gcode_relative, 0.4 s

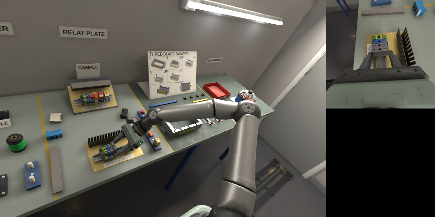R 491 161 41, 0 72 -69, 100 -1 0, 49. Camera 95 368 696, 54 -55 -64, -51 -82 26

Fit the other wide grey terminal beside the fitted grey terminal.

G91 G1 X-0.6 Y3.1 Z-14.5 A-1.5 B-0.2 C0.0 S39.7
